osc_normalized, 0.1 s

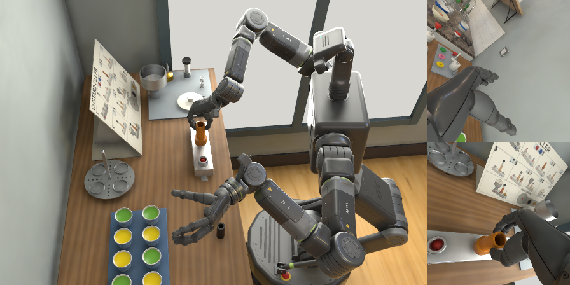R 488 -6 128, -1 0 -100, 97 -23 -1, 26, tips 13 25 124, 24 66 125, 6 66 125, -10 43 56, -22 42 51. L 476 559 399, 98 19 2, 19 -98 3, 96, tips 15 12 123, 21 -106 124, 4 -106 125, -13 -107 122, -28 -104 102. Base. Camera 341 1149 1302, 6 -68 -73, -99 -10 1

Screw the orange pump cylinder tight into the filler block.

[-0.002, -0.002, 0.003, 0.001, -0.003, -0.258, 0.76, -0.005, -0.025, 0.007, 0.002, 0.012, 0.003, 0.001, 0.012, 0.006, 0.000, 0.000, 0.000, 0.000, 0.000, 0.000, -0.002, 0.001, 0.000, 0.000, 0.000, 0.000, -1.00, 0.000, 0.000, 0.000, 0.000, 0.000, 0.000, 0.000, 0.000, 0.000, 0.000, 0.000, 0.000, 0.000, 0.000, 0.000, 0.000, 0.000, 0.000]
